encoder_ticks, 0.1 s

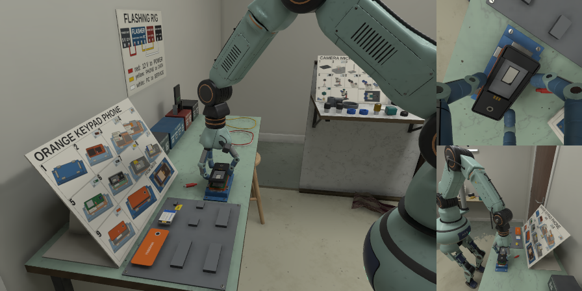R joints 14 37 96 3 39 -31, 497 -134 57, 0 0 -100, 97 24 0, 66, tips 0 -43 145, 35 21 145, -35 21 145. Torso joints 273. Base. Camera 171 577 496, 37 -83 -41, -91 -40 -1
2213,2473,3135,2086,2497,1699,66,0,-43,145,35,21,145,-35,21,145,273,0,0,2048

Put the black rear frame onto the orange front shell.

2215,2479,3133,2084,2493,1698,64,0,-40,144,34,20,145,-34,20,145,273,0,0,2048
